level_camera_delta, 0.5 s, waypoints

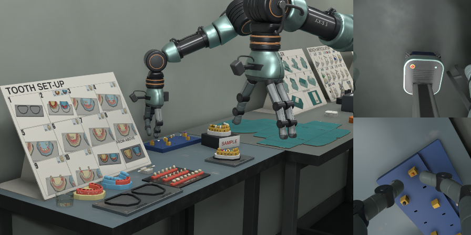R -64 416 1879, 0 100 0, -35 0 94, 61, tips 0 -19 145, 12 17 146, -12 102 129. L 174 233 1148, 0 100 0, -56 0 83, 126, tips 0 75 145, 12 -74 147, -12 -74 147. Base. Camera 1293, 0 19 98, 100 -2 0

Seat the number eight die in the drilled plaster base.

R499526501500501500499t500500500i500500500m500500500 L500500500500500500500 B500500500
